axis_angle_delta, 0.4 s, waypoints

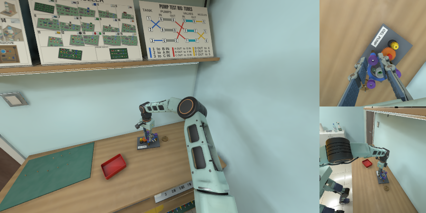R 610 187 884, 0 0 -100, 57 82 0, 31. Base. Camera 10 130 1535, 85 -5 -52, -6 -100 0

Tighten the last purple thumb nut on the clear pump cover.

position: 0.0 0.0 -0.1; rotation: 0.00 0.00 1.00 27.4
